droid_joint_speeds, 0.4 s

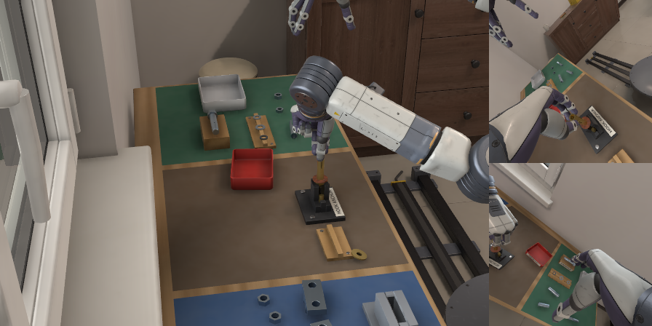R joints 105 38 -73 102 74 -97 61, 559 -132 293, 0 0 -100, 100 0 0, 96, tips 15 -12 123, 21 106 124, 4 106 125, -13 107 122, -28 104 102. L joints 76 21 -49 62 95 -98 -61, 617 102 134, 0 0 -100, 20 98 0, 6, tips 15 -36 124, 24 -59 125, 6 -56 125, -10 -40 59, -21 -40 54. Torso joints 579. Camera 910 1275 867, -10 -84 -53, -99 14 -3

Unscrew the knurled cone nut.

[0.00, 0.00, 0.00, 0.00, 0.00, 0.00, 0.00, 0.00, 0.000, 0.000, 0.000, 0.000, 0.000, 0.000, 0.000, 0.000, 0.000, 0.000, 0.000, 0.000, 0.000, 0.000, 0.000, -0.21, 0.32, 0.03, 0.77, -0.46, 0.57, 1.42, 1.00, 0.001, -0.006, 0.000, 0.000, 0.000, 0.000, 0.000, 0.002, -0.003, -0.002, -0.004, -0.005, -0.001, -0.004, -0.005, 0.000]
